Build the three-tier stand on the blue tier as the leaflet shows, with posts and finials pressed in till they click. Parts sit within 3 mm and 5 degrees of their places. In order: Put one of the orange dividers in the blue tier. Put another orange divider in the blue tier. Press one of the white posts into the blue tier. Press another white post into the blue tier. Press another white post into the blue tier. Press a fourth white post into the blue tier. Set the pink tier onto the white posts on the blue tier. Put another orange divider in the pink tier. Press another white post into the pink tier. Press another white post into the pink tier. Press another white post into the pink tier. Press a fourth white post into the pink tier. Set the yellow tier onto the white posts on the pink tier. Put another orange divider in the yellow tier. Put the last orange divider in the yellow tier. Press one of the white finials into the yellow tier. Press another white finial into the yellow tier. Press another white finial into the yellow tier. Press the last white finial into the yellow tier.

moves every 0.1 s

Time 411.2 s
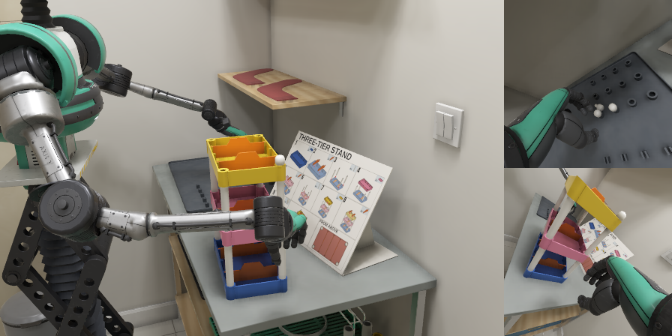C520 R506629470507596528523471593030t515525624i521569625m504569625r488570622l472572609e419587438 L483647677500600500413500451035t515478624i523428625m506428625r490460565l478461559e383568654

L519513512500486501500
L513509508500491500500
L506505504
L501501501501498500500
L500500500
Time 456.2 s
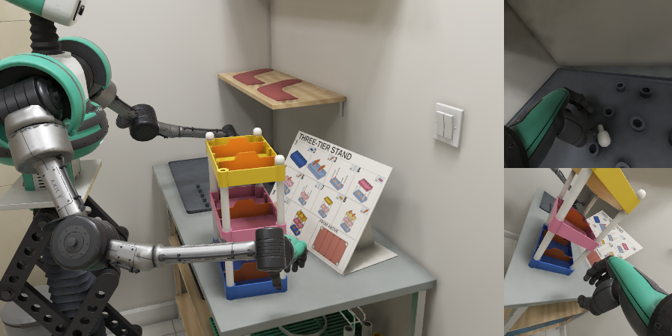C520 R506643470507596528523471593030t515525624i521569625m504569625r488570622l472572609e419604442 L499667693521598497460505408030t515476625i524431626m507431626r490460566l478461559e406599633

L506500497
L504500498
hold
hold
L500500499
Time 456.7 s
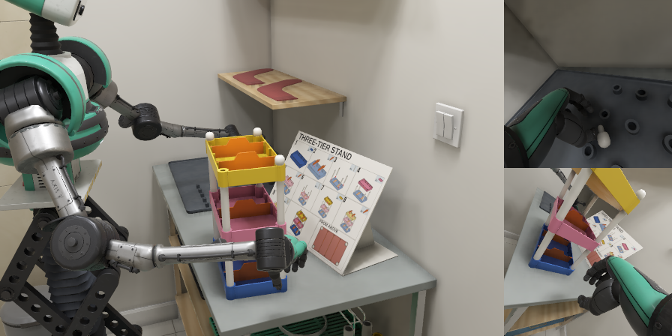C520 R506643470507596528523471593030t515525624i521569625m504569625r488570622l472572609e419604442 L500667692521598497460505408030t515476625i524431626m507431626r490460566l478461559e408598633

hold
hold
hold
hold
hold
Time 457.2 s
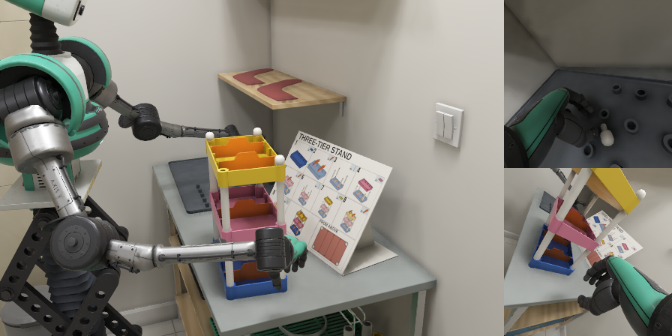C520 R506643470507596528523471593030t515525624i521569625m504569625r488570622l472572609e419604442 L501667692521598497460505408030t515476625i524431626m507431626r490460566l478461559e408598633

hold
hold
hold
hold
hold
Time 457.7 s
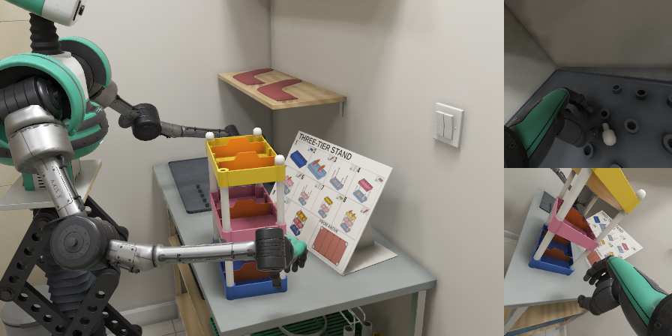C520 R506643470507596528523471593030t515525624i521569625m504569625r488570622l472572609e419604442 L500667692521598497460505408030t515476625i524431626m507431626r490460566l478461559e408598633

hold
hold
hold
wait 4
L501500500
L503500499
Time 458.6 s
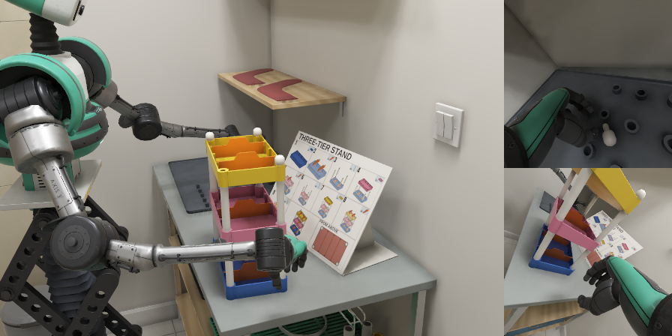C520 R506643470507596528523471593030t515525624i521569625m504569625r488570622l472572609e419604442 L501667692521598497460505408030t515476625i524431626m507431626r490460566l478461559e408598633

L505500498
L505500498
L504499498
L503497499
L500496500
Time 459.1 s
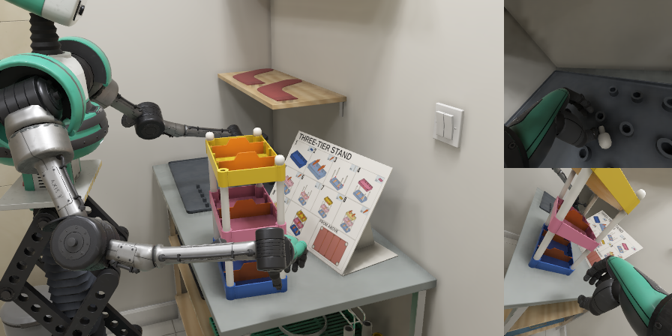C520 R506643470507596528523471593030t515525624i521569625m504569625r488570622l472572609e419604442 L503667691521598497460505408030t515476625i524431626m507431626r490460566l478461559e410597632

L499493501
L498489501
L499485501
L499484501
L499487500
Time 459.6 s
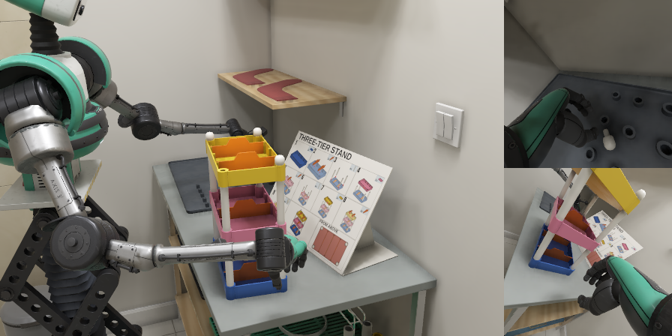C520 R506643470507596528523471593030t515525624i521569625m504569625r488570622l472572609e419604442 L502661691521598497460505408030t515476625i524431626m507431626r490460566l478461559e407598633

L499491500
hold
hold
hold
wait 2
L497496499501503500500t500499500m500501500
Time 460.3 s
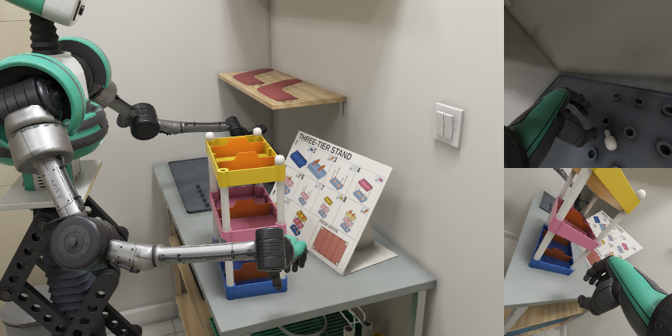C520 R506643470507596528523471593030t515525624i521569625m504569625r488570622l472572609e419604442 L502659691521598497460505409030t515476625i524431626m507431626r490460566l478461559e406598634

L492491498503506501500
L484484496506510502500
L478479493508513503500
L475475491509516503500
L474474490509517504500
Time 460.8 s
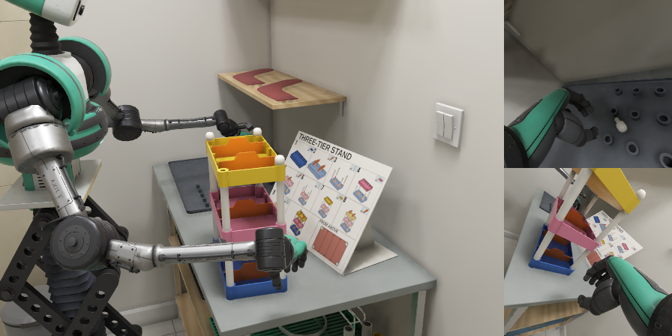C520 R506643470507596528523471593030t515525624i521569625m504569625r488570622l472572609e419604442 L492650688517598505441514420028t515475625i524431626m507432626r490460566l478461559e390600640

L474474490509517504500e458486523
L474474490510518504500
L474474490510518504500
L474474490509517504500
L474474490509517504500
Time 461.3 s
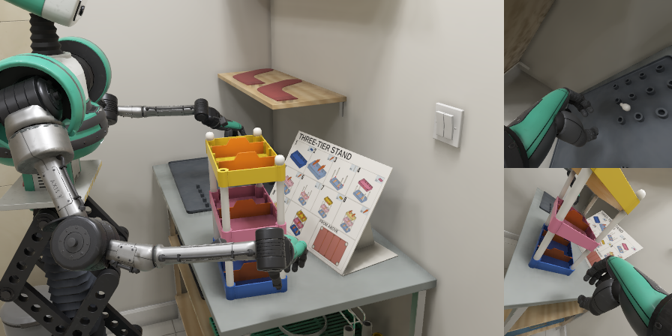C520 R506643470507596528523471593030t515525624i521569625m504569625r488570622l472572609e419604442 L479637682513597518419521445028t515475625i524431626m507432626r490460566l478461559e369590650

L474474490509517504500
L478477490510518505500
L483483490510518505500
L495496492509517504500
L508509493509517504500
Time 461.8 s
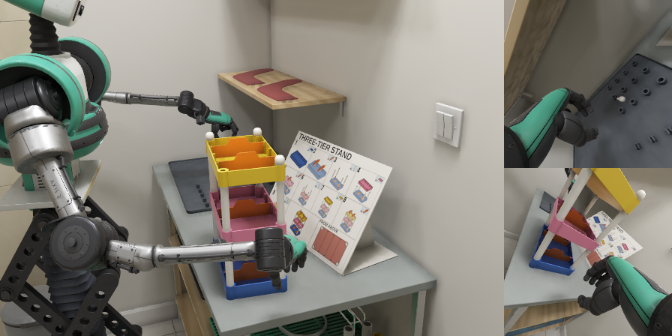C520 R506643470507596528523471593030t515525624i521569625m504569625r488570622l472572609e419604442 L471630677514594531405522476028t515475625i524431626m507432626r490460566l478461559e357578655

L518519495510517504500
L522523495510517504500
L523525496509517504500
L523525495509518504500
L523525494509518503500
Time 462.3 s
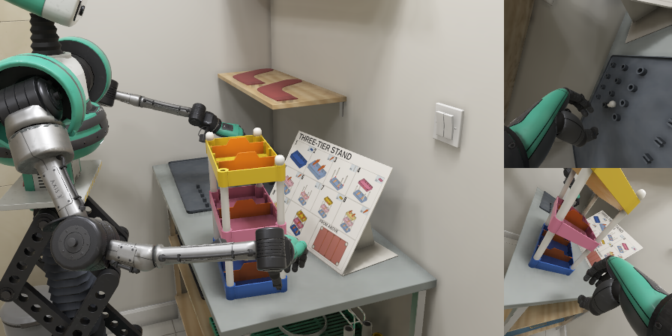C520 R506643470507596528523471593030t515525624i521569625m504569625r488570622l472572609e419604442 L482642676518589543402515509028t515475625i524431626m507432626r490460566l478461559e368576658

L523526493509518503500
L524526494509517503500
L524526494510517504500
L523525494510517504500
L521523494509517503500
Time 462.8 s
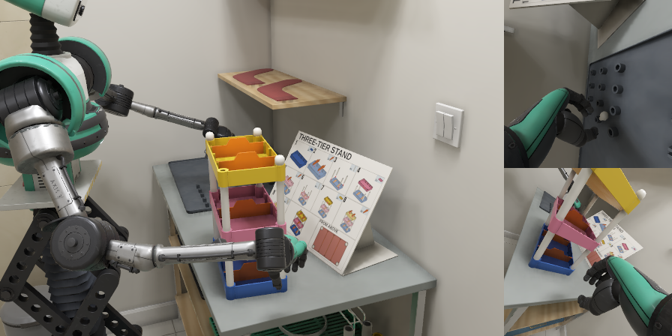C520 R506643470507596528523471593030t515525624i521569625m504569625r488570622l472572609e419604442 L494655674526582551408504539028t515475625i524431626m507432626r490460566l478461559e381584654

L516518495506513502500
L511511497504508501500
L505505499502504500500
hold
hold
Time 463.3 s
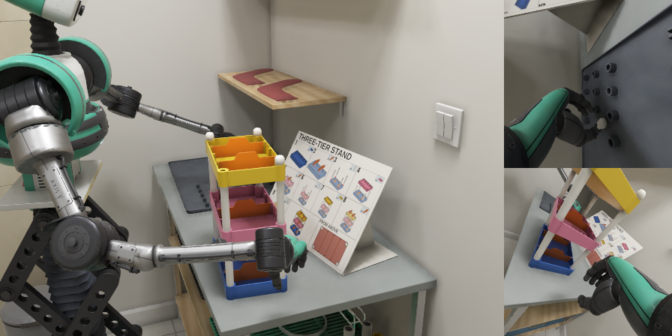C520 R506643470507596528523471593030t515525624i521569625m504569625r488570622l472572609e419604442 L498659673530580553413500549028t515475625i524431626m507432626r490460566l478461559e388585652

hold
hold
L500504501
L500508502500499500500
L500511503
L500512505500498500500
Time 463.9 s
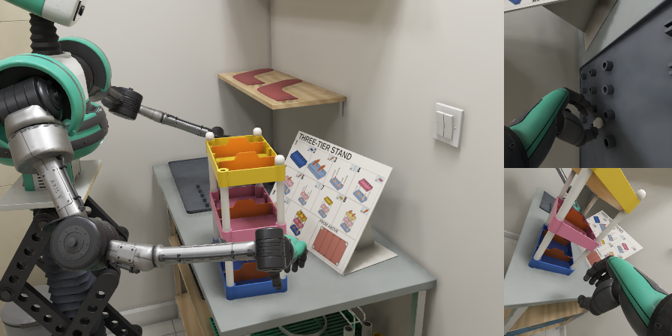C520 R506643470507596528523471593030t515525624i521569625m504569625r488570622l472572609e419604442 L498663674529580553412500548028t515475625i524431626m507432626r490460566l478461559e389586651

L501513506
L503513507
L504510507
L503507505
L501503503
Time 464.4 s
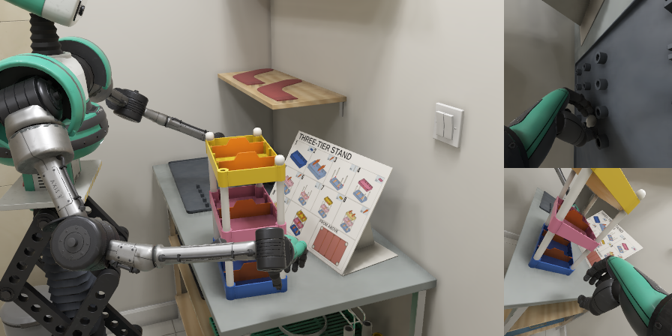C520 R506643470507596528523471593030t515525624i521569625m504569625r488570622l472572609e419604442 L500668677529580553412501547028t515474625i523431626m507432626r490460566l478461559e393588649

hold
Li500501499
hold
Li501501499
Lt500502500
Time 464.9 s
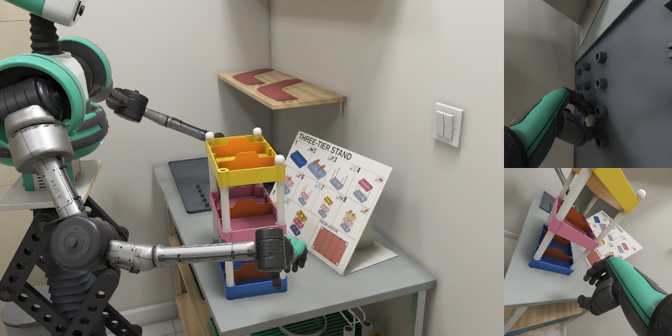C520 R506643470507596528523471593030t515525624i521569625m504569625r488570622l472572609e419604442 L499668677529580553412501547026t515473624i524432625m507432626r490460566l478461559e394588649

hold
Lt499502500
Lt499503500
Li500499501
hold
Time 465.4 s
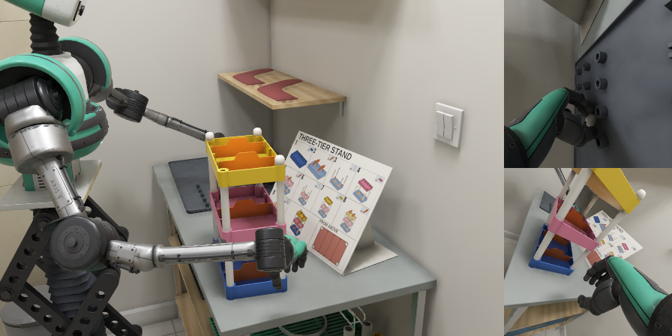C520 R506643470507596528523471593030t515525624i521569625m504569625r488570622l472572609e419604442 L499668677529580553412501547027t515474624i524433625m507432626r490460566l478461559e394588649

hold
hold
Lt500503501
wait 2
Lt501503501
Li500498501
hold
Lt501499500i500502500m500503500
Lt500494500i500507500m500506500
hold
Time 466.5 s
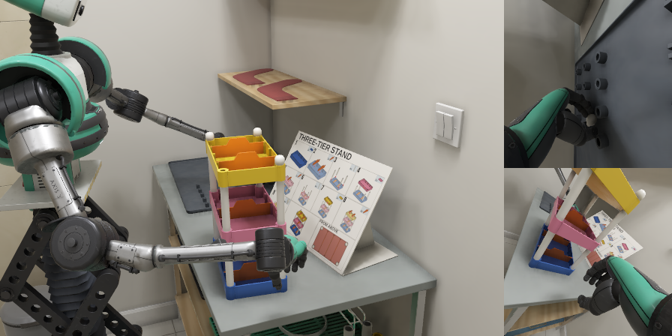C520 R506643470507596528523471593030t515525624i521569625m504569625r488570622l472572609e419604442 L499668677529580553412501547024t515473625i523434626m507435626r490460566l478461559e394588649

Lt500494500i500507500m500506500
Lt500499500i500508500m500506500
Lt500497499i500504499m500501499
Lt501492498i500504498m500502498r500499498l501500499
Lt501489497i500503498r500500497l501500497
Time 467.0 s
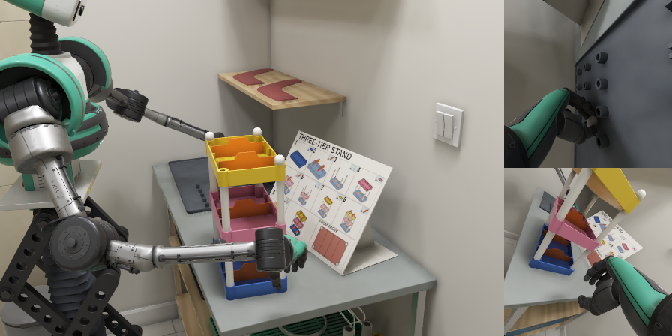C520 R506643470507596528523471593030t515525624i521569625m504569625r488570622l472572609e419604442 L499668677529580553412501547016t515470625i524439626m507439625r490460566l478461559e394588649

Lt501489497i500505498m500503499
Lr500500497
Lt501491498i499506498r500500497l500500498
Ll500500498
Lm499504499r500500497l500499498
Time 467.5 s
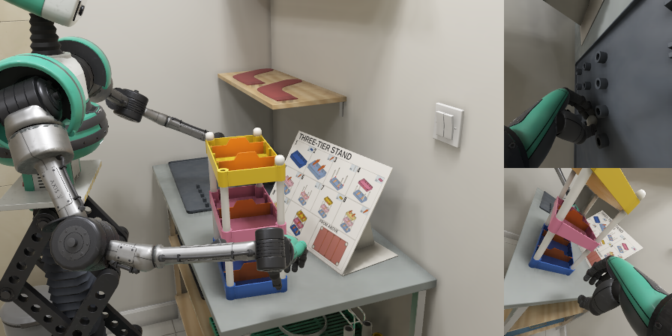C520 R506643470507596528523471593030t515525624i521569625m504569625r488570622l472572609e419604442 L499668677529580553412501547015t515469625i524439626m507439625r491460561l479461555e394588649

Lt501493498i499505499m499503499
L500501500t500497500i500502500m500501500r500499500l501500500
Lt500501500i500499500m501499500r500500502l500501501
Lt500501500i500498500m501498500
Lt500501500i500497500m500497500
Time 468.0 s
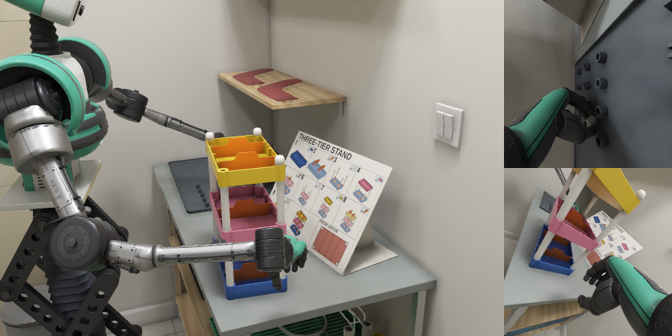C520 R506643470507596528523471593030t515525624i521569625m504569625r488570622l472572609e419604442 L499668677529580553412501547017t514471625i524438626m507438625r491460561l479461555e394588649

Lt500502500i500496500m500497500
Lt501504499i500493500m500495500l500500501
Li501492500r500500502l500500502
Lt501502500
Li501495500r499500503l500500502
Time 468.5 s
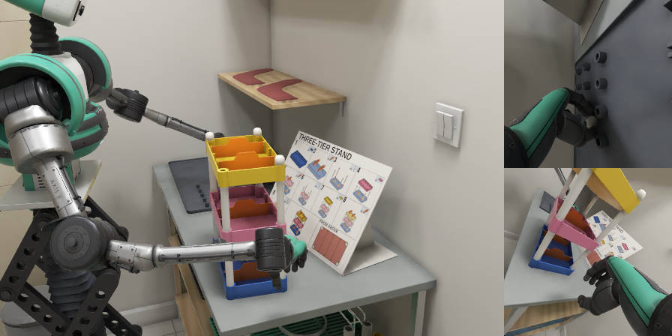C520 R506643470507596528523471593030t515525624i521569625m504569625r488570622l472572609e419604442 L499668677529580553412501547026t515473624i524433625m507432625r491460563l478461557e394588649

Lm499500500
Lr500500502l500500502
Li500499501
Li500500501l501500501
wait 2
L500501501i500500501
Li500501500
L500502502
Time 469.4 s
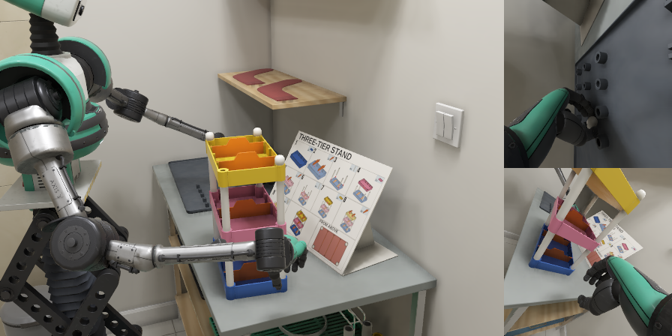C520 R506643470507596528523471593030t515525624i521569625m504569625r488570622l472572609e419604442 L499668677529580553412501547027t515474625i524432626m506432625r490460566l479461559e394588649

L500503503
Lt500500499
L500503502
hold
hold
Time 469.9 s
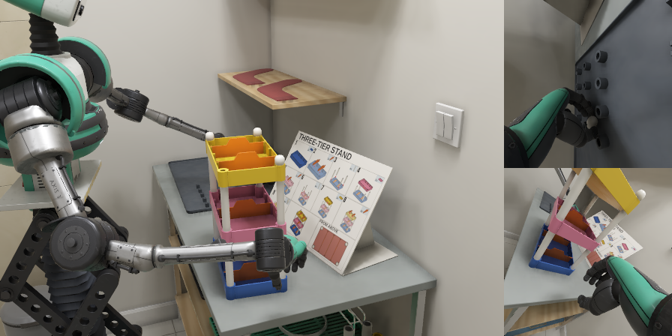C520 R506643470507596528523471593030t515525624i521569625m504569625r488570622l472572609e419604442 L500668678529579553412501547026t515474624i523433625m506432625r490460566l479461559e394588649

Lt500500501
hold
hold
Li501499500
Lt500497500i501502500m500503500
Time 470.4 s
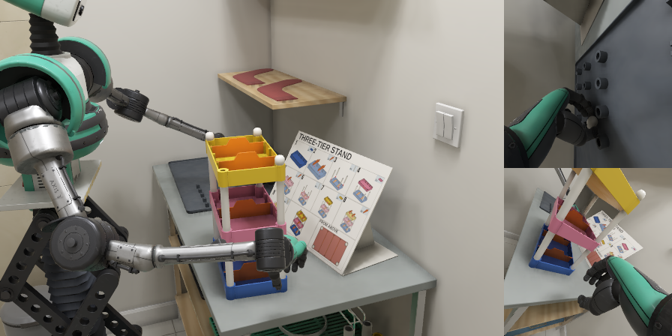C520 R506643470507596528523471593030t515525624i521569625m504569625r488570622l472572609e419604442 L500668678529579553412501547026t515474625i523433625m506432625r490460566l479461559e394588649

L499502501t500494500i500504500m500505500
L500501500t500494500m500505500
Lt500494500i500505500m500505500
Lt500499500i500505500m500505500
L499501501t500496499i500501500m500501499
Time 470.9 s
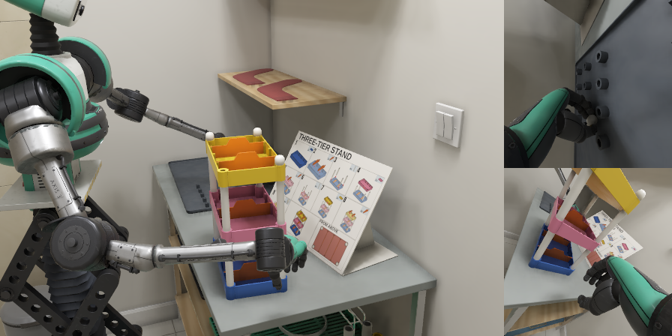C520 R506643470507596528523471593030t515525624i521569625m504569625r488570622l472572609e419604442 L500668678529580553412501547017t515469625i524436626m506438626r490460566l479461559e394588649

Lt501491497i500502499m500503498r500499498l500500498
L499501501t501490497m500502498r500500497
L499500501t500490498i500504499m500504499l500500497
L499498500t500492498i499505499r500500497
L500495500t500494499r500500497l501499498
